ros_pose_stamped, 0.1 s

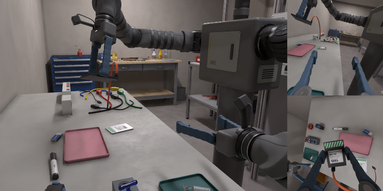R 645 39 1114, 24 35 -91, 29 -92 -28, 68. L 409 276 992, -3 -100 -9, -100 4 -1, 124. Camera 789 741 1215, -39 -89 -24, -92 40 1
right_pose: {position: {x: 0.6450, y: 0.0386, z: 1.1142}, orientation: {x: -0.968, y: -0.126, z: -0.144, w: 0.161}}
right_gripper: {position: 0.0683}
left_pose: {position: {x: 0.4094, y: 0.2763, z: 0.9919}, orientation: {x: 0.511, y: -0.532, z: 0.470, w: 0.484}}
left_gripper: {position: 0.1240}

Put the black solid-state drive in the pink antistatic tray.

right_pose: {position: {x: 0.6836, y: 0.0311, z: 1.0859}, orientation: {x: -0.990, y: -0.021, z: -0.126, w: 0.056}}
right_gripper: {position: 0.0586}
left_pose: {position: {x: 0.4093, y: 0.2764, z: 0.9919}, orientation: {x: 0.510, y: -0.532, z: 0.470, w: 0.485}}
